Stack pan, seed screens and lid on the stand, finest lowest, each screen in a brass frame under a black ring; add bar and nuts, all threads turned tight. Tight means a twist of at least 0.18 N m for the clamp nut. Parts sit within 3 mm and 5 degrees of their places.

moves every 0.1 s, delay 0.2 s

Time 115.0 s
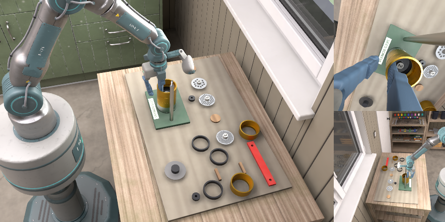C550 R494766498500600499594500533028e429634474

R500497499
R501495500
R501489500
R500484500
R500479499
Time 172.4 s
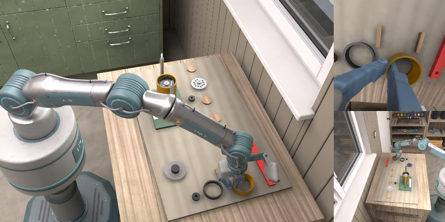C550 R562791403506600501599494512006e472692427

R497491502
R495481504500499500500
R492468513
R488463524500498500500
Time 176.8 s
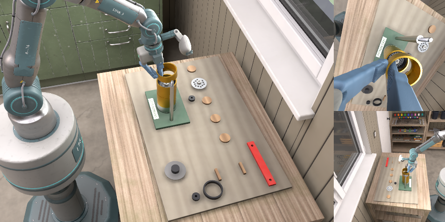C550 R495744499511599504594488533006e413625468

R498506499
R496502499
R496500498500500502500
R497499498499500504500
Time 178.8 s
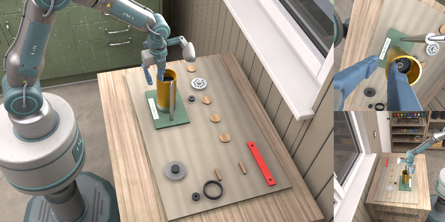C550 R494749498500600500595500533028e421629471

R499480500
R499478499
R501476501
R505475504500498500500
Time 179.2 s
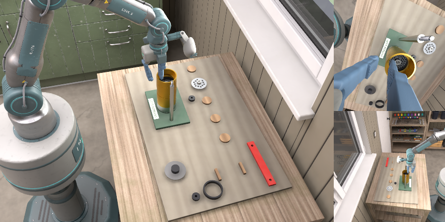C550 R495743499500600500595500533028e419628470

R513480511500496500500
R522488517500494499500
R531498525500492498500
R536505530501490498500
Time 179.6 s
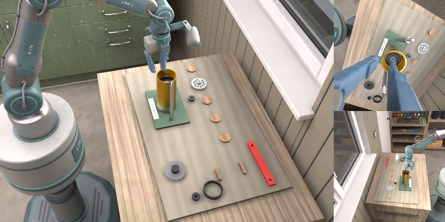C550 R500734503501600500593499537028e419628471

R538511532502490497500
R538516532502490497500
R536523530502489496500
R533530528503489496500
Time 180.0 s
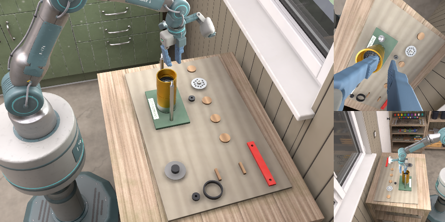C550 R514738514503600501587497549028e429634477

R529535526503490496500
R527538524503491497500
R525541522503491497500
R524543521503492497500
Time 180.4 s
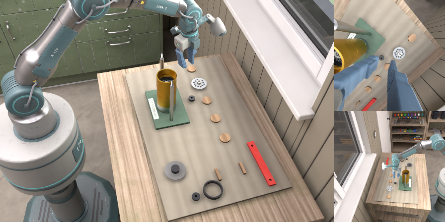C550 R528751526506600505579492561028e442646485

R522543519502492497500
R520544518502492498500
R516541514501494498500
R511537510501496499500
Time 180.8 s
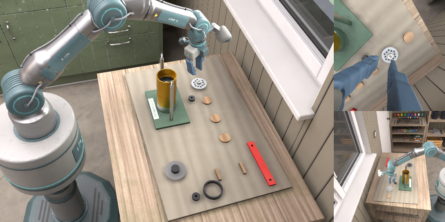C550 R539772536508599508569488571028e456666492

R505528505501498499500
R502520501
R500510499
hold
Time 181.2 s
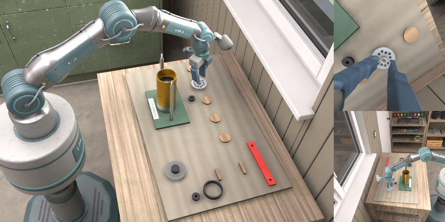C550 R542784539508599509567488574028e460675495

hold
hold
hold
R499505499
R499511499
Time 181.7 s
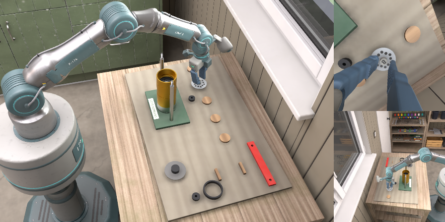C550 R542786539509599509567487573028e461676495

R498513499
R498509499500500500481
R498505499
R498501498
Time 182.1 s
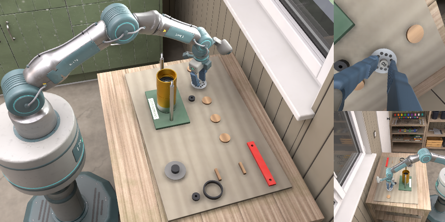C550 R542791539508599509567487573028e462679496

hold
R498499497
hold
hold
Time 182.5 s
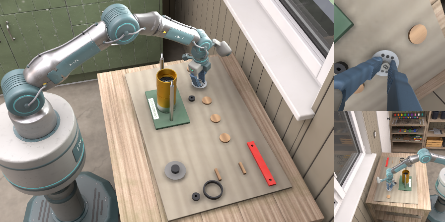C550 R542792539509599510567487573019e462678495

hold
R498489498
R496477497
R492463493
R488456489499499500500
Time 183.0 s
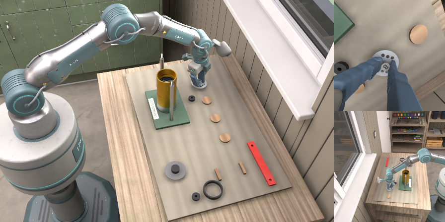C550 R541791538508599509567487574019e461678495

R483451483499499501500
R479449480498500502500
R477448478498500503500
R476449477497500503500
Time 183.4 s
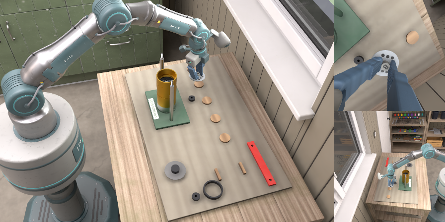C550 R537774534509599509566488574019e455664491

R475451475497500503500
R473453473496500504500
R469456471496500504500
R466461468497500503500
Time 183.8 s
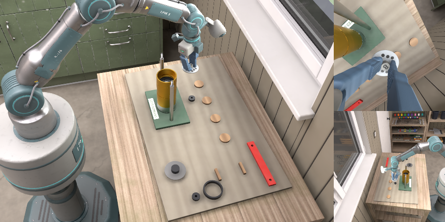C550 R526751524505600505566493574019e442645483

R464470465497500503500
R463479464497500503500
R468493469
R475504476
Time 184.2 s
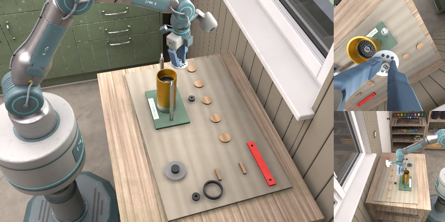C550 R514738513502600502567498575019e432636477

R485512486
R494514493
R498509498
hold
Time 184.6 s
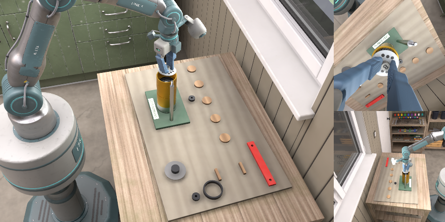C550 R504738503500600500567500575019e424630472

hold
hold
R499499499
R499501499
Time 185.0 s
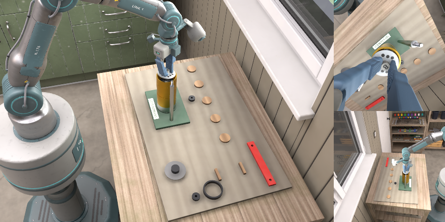C550 R504741503500600500567500575019e425631473

R498504499
R498505499
R498504500
R499504500
